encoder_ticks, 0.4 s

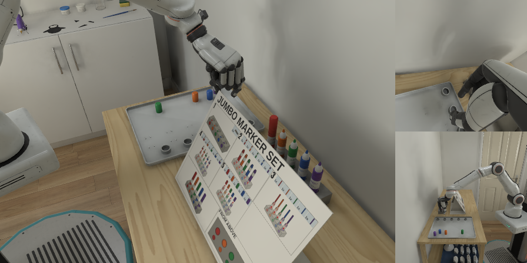R joints 10 34 87 -61 55 72, 725 -224 141, 0 -2 -100, 38 -92 2, 20, tips 22 37 176, 22 96 178, 8 62 106, -14 57 94, -31 56 84. Torso joints 496. Base. Camera 130 -900 715, 44 63 -64, 79 -61 -6
2161,2434,3039,1359,2668,2867,20,22,37,176,22,96,178,8,62,106,-14,57,94,-31,56,84,496,0,0,2048

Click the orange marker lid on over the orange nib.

2062,2461,3063,1330,2698,2976,20,22,37,176,22,95,178,8,62,106,-14,57,94,-30,56,84,496,0,0,2048
